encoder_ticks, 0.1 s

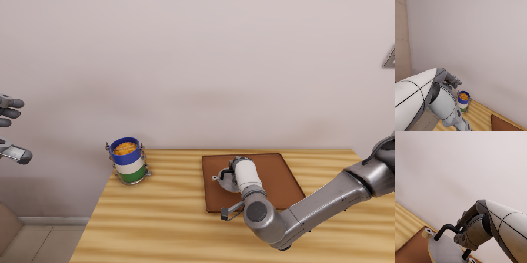R joints 69 54 -116 128 -27 -96 126, 577 -160 140, 68 -1 -73, 73 -1 68, 7, tips 16 38 134, 25 60 135, 6 61 135, -11 61 131. L joints -18 107 77 142 -84 79 -56, 357 226 503, 49 -56 -67, -78 -63 -5, 104, tips 9 10 133, 25 -112 135, 7 -113 135, -11 -113 131. Torso joints 710. Camera 141 -5 643, 80 -5 -60, -6 -100 0
2828,2663,726,3509,1737,954,3482,7,16,38,134,25,60,135,6,61,135,-11,61,131,1849,3271,2923,3667,1090,2942,1410,104,9,10,133,25,-112,135,7,-113,135,-11,-113,131,710

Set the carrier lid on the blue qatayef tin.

2851,2613,752,3504,1792,923,3463,0,17,51,130,24,54,133,6,58,133,-11,60,131,1849,3270,2923,3666,1090,2942,1409,104,9,10,133,25,-112,135,7,-113,135,-11,-113,131,709
